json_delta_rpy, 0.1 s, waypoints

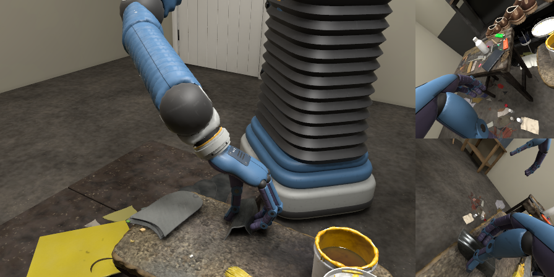R 733 -499 17, 1 2 -100, 46 89 3, 40, tips 15 13 145, 23 67 142, 6 69 142, -10 65 138. L 854 -144 178, 0 0 -100, -100 0 0, 116, tips 15 27 139, 23 -111 142, 6 -111 142, -11 -112 137. Camera 1261 -685 458, -87 19 -45, 21 98 1

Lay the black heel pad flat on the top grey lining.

{"right": {"position": {"x": -0.4, "y": 0.4, "z": 1.1}, "grip": 0.20, "thumb": {"thumb_x": 0.0, "thumb_y": 5.1, "thumb_z": -0.1}, "index": {"index_x": -0.1, "index_y": -1.7, "index_z": -0.3}, "middle": {"middle_x": 0.0, "middle_y": -1.2, "middle_z": -0.6}, "ring": {"ring_x": 0.0, "ring_y": -1.0, "ring_z": -0.1}}, "left": {"position": {"x": 0.1, "y": 0.1, "z": -0.1}, "rotation": {"roll": 0.0, "pitch": -0.1, "yaw": 0.0}}}
